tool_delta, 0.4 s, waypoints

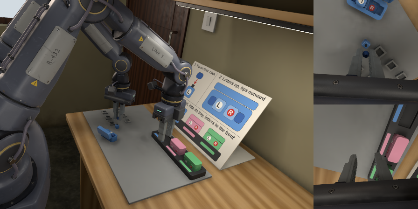R 84 416 652, 0 100 0, 63 0 78, 32. L -94 471 835, 0 100 0, -95 0 31, 12. Base. Camera 531, 6 43 90, 99 -13 0

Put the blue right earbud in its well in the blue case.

R518491500500500492492 L500500501500500500498 B500500500
